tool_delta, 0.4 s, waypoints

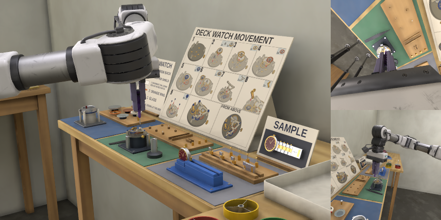R -85 334 1367, 0 100 0, 99 0 17, 8. Base. Camera 1281, -1 25 97, 100 5 0

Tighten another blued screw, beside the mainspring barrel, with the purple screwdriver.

R502500502500500493493 B500500500
